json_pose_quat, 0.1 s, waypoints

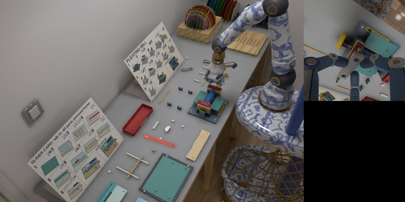R 376 0 140, 1 0 -100, 0 100 0, 25, tips 0 -22 132, 17 10 131, -16 10 131. Base. Camera -43 1120 1290, 42 -54 -73, -84 -53 -9
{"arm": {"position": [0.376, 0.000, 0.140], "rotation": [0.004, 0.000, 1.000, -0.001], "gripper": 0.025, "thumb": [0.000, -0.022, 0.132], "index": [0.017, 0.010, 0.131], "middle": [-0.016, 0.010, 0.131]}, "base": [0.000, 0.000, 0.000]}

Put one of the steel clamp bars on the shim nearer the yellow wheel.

{"arm": {"position": [0.372, 0.004, 0.136], "rotation": [-0.001, -0.009, 1.000, 0.005], "gripper": 0.011, "thumb": [0.000, -0.019, 0.131], "index": [0.016, 0.009, 0.130], "middle": [-0.016, 0.008, 0.130]}}
